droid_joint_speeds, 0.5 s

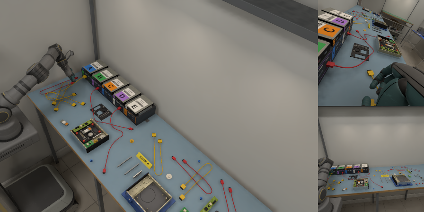R joints 2 62 58 69 103 -104 -6, 542 127 100, 36 -9 -93, -40 -92 -6, 9, tips 15 24 91, 15 55 91, 5 36 62. Torso joints 564. Base. Camera -26 -1078 1203, 54 45 -72, 71 -70 10

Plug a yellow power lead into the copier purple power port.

[-0.16, -0.03, -0.34, -0.27, 0.79, -0.22, 0.77, 0.89, 0.000, 0.000, 0.000, 0.000, 0.000, 0.000, 0.000, 0.000, 0.000, -0.002, 0.000, 0.000, 0.000]
